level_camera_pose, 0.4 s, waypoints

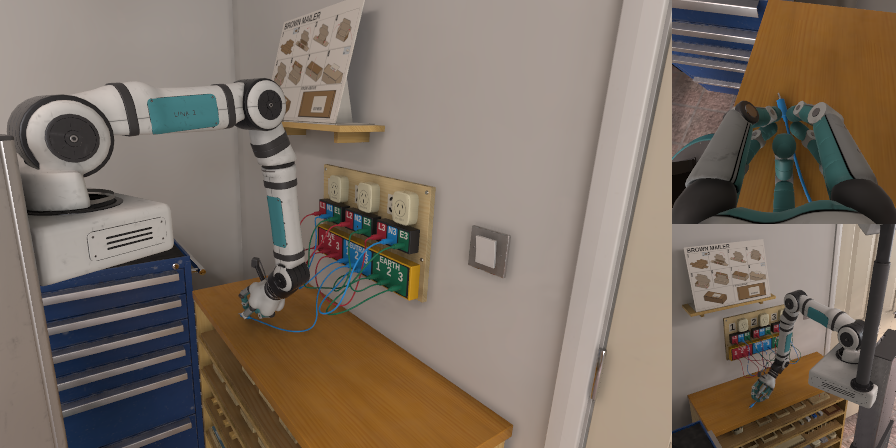R -229 553 1097, -51 66 55, 79 61 0, 21, tips 0 -18 147, 17 -5 147, 10 13 147, 12 -17 93, -16 -5 147. Camera 593, 0 26 97, 100 -2 0
R443638524449566555579561500021t500500500i500500500m500500500r500500500l500500500

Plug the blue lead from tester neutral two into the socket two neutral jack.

R441644528448565556579561502022m500501500
